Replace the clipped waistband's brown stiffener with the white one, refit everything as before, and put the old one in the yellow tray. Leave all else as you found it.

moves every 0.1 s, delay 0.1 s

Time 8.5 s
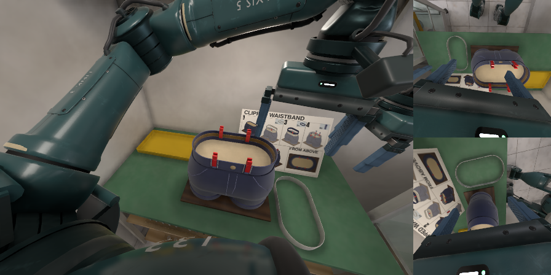C540 R592566314489599501482499402110e620513241 L542545299501600500409501543110e473508325 E525540

R510493501499502494500e493487501
R508494500499501495500e494489501
R506495500499501496500e495492501
R504497500500501497500e497495500
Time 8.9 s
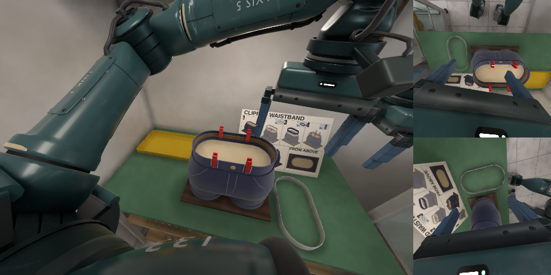C540 R595563314497600500479500402110e617507241 L542545299501600500409501543110e473508325 E525540

R502499500
hold
hold
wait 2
R500505499500497500460 L498502501500497500460
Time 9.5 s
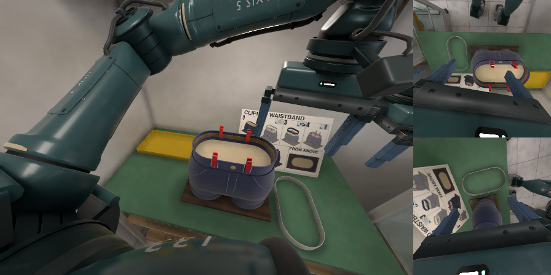C540 R596562314500600500478500402110e616505241 L542545299501600500409501542110e473508325 E525540

R501510499500494500460 L495504503500493500460e492494500
R503517499500489500460 L492506506500488500460e486490499
R504523499500485500460 L489508508500484500460e484494501
R505526498500483500460 L487509508500483500460e483499503
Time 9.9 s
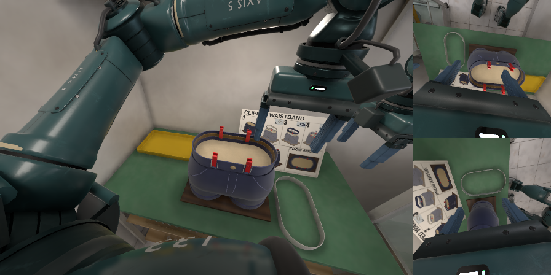C540 R597566314500600500487500401086e618508241 L540546300501600500406501533092e470506325 E525540

R505526498500483500460 L487509509500482500460
R505526498500483500460 L487510509500481500460
R505527499500482500461 L487510509500481500467
R505527499500482500500 L487510509500482500500
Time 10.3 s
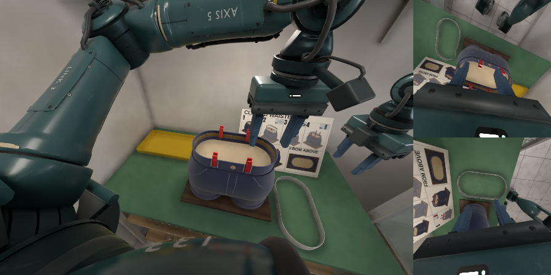C540 R599579313500600500516500401045e620513241 L533551305501600500400501502052e462506327 E525540

R505527498500482499500 L487510509500482500500
R505527498500482499500 L487510509500482500500
R505527498500483500500e503510501 L487510509500482500500
R505527498500483500500 L487509508500482501500
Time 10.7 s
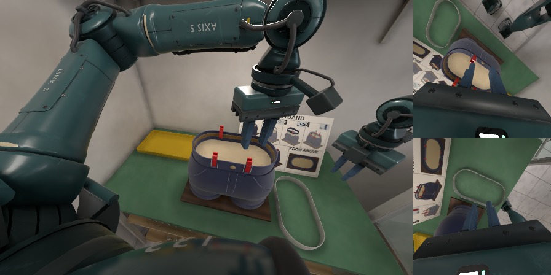C540 R602591313500600500543500410020e622519242 L528555309501600500403501475032e456507328 E525540

R505527498500482500500 L487509508500481501500
R505527498500482500500 L487510509500481500500e484499499
R505526499500483500500 L487510509500482500500
R505526498500483500500 L487509509500482500500
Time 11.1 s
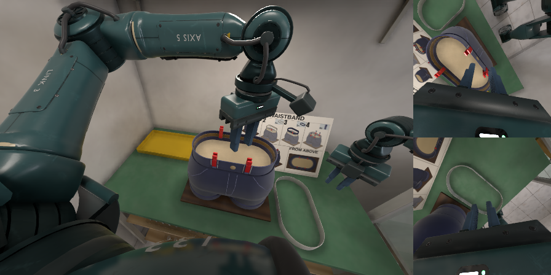C540 R604603312500600500565500424020e623525243 L522560312500600500414500449032e449508328 E525540

R505527498500482500500 L487509509500482500500
R505527498500482500500 L487510509500482500500e486508502
R504527499500482500500 L487510509500481500500e487509502
R505527499500482499500 L487510509500481500500
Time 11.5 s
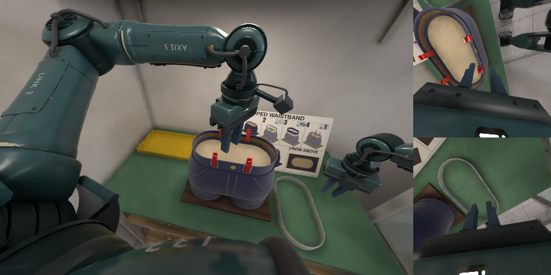C540 R606615311500600499583500444020e624531244 L516564316501600500432500427032e442510329 E525540

R505527498500483500500 L487510509500482500500
R505526498500483500500 L487510508500482501500
R505524498500484500500 L487509508500482501500
R503518499500488500500 L487509509500482500500
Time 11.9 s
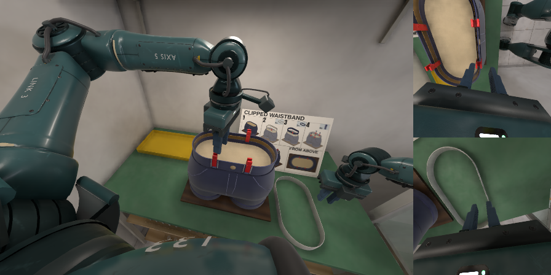C540 R608626311500600499595500468020e624537245 L510568320500600499455500411032e436512329 E525540

R502512499500492500500 L488509508500483500500
R501506500 L491507506500487500500
R501501500501499500500 L494505504501491500500
Re499495502 L497502502
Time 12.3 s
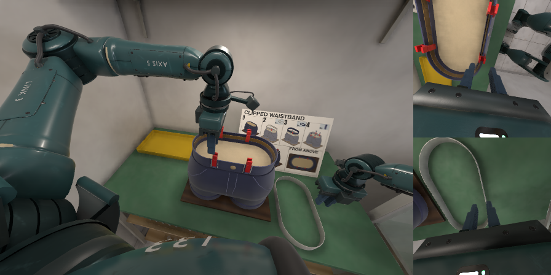C540 R609631310500600499597500478020e624541246 L506571323500600499474499403032e431514328 E525540

hold
hold
hold
L502504499
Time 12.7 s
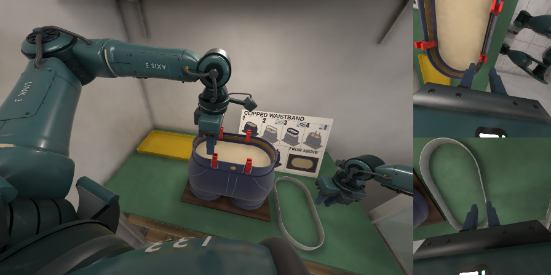C540 R609631310500600500598500478020e624540246 L505573324500600500478500402032e430515328 E525540

R500500500 L505509499
L507516499
L507519498
L504517498
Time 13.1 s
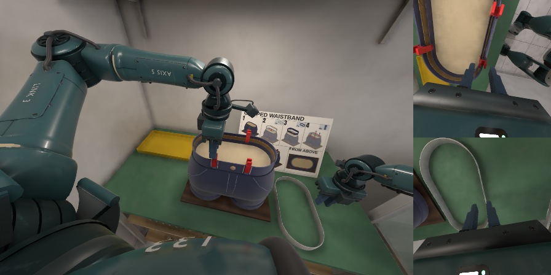C540 R609631310500600500597500478020e624540246 L507576323500600500478500402032e432516329 E525540

L501513500
L500507500
hold
hold
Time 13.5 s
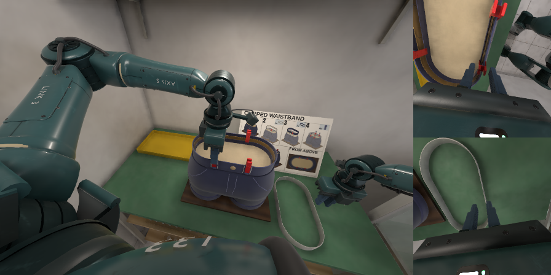C540 R609631310500600500597500478020e624540246 L508582323500600500478500403032e434519330 E525540

L500500500500500500468
hold
L500501500
hold
hold
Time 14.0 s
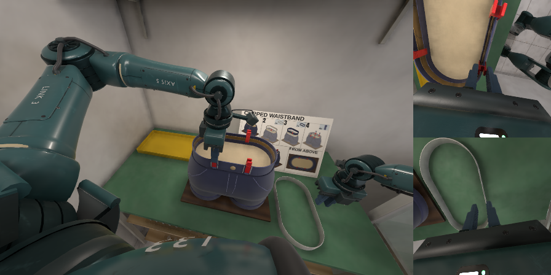C540 R609631310500600500597500478020e624540246 L508582323500600500478500403017e434519330 E525540

hold
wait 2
L500495500
L500488500
L500480500e499489495
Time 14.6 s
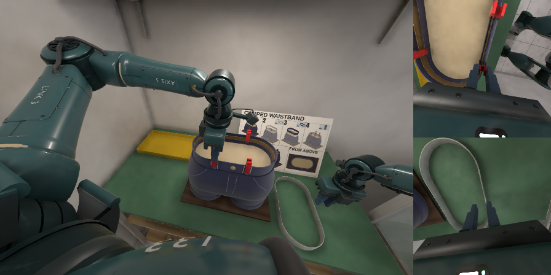C540 R609631310500600500597500478020e624540246 L508581323500600500478500403016e434518330 E525540

L500478501
L502484511
L505495522
L506510524
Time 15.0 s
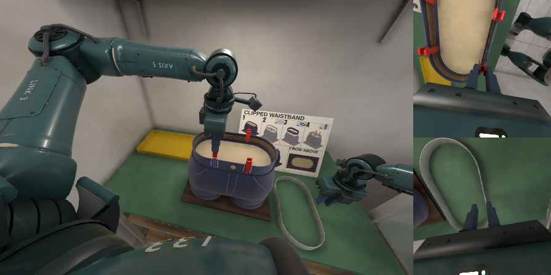C540 R609630310500600500597500478020e624539246 L509573326500600500478500403016e433514329 E525540

L505520521
L503525513
L501525505
L500518500500500500500
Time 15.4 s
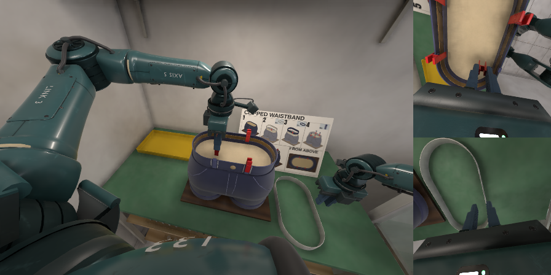C540 R609630310500600500597500478020e624539246 L511581333500600500478500403016e436519331 E525540

L500510499500500500516
L500505500
hold
L500501500
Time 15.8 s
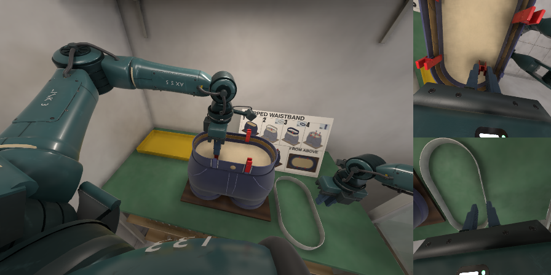C540 R609630310500600500597500478020e624540246 L511585333500600500478500403016e436521332 E525540

hold
hold
hold
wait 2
L500491500
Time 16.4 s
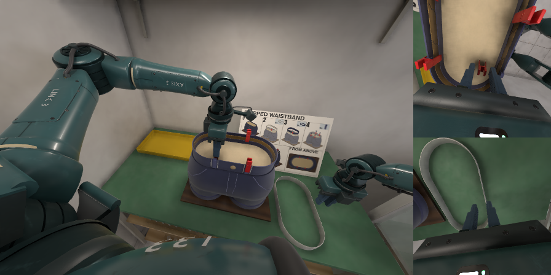C540 R609630310500600500597500478020e624540246 L511585333500600500478500403032e436521332 E525540

L500481501e499489497
L500476503
L502477507
L504486519
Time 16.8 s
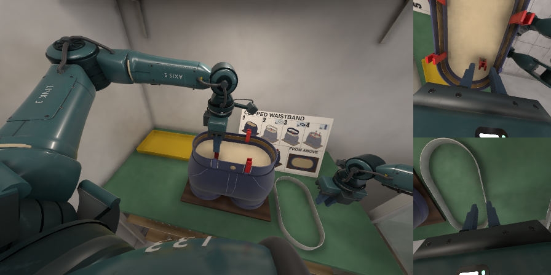C540 R609631310500600500597500478020e624540246 L511579334500600500478500403032e436518331 E525540

L507495532
L509501542
L511502545
L509502537
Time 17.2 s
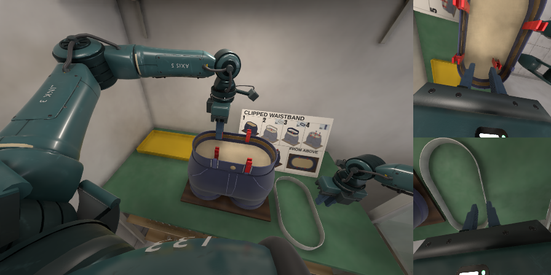C540 R609631310500600500597500478020e624540246 L514575346500600500478500403032e440518332 E525540

L506501526
L503500513
L501500504
hold
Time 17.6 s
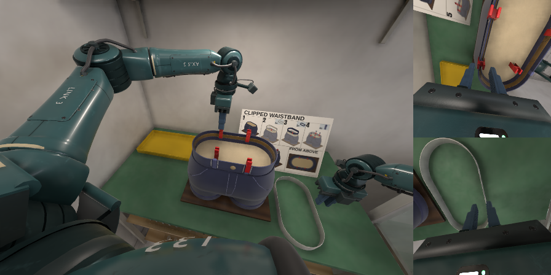C540 R609631310500600500597500478020e624540246 L516576358500600500478500403032e446520333 E525540

hold
L500505501
L500511502500500499500
L500514501e499504501
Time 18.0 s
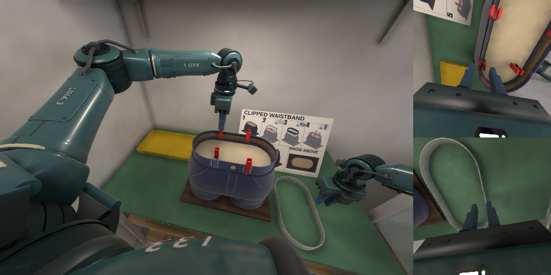C540 R609631310500600500597500478020e624540246 L517577359500600500478500403032e446521333 E525540

L500512500e500501500
L500507500
L500502500
hold
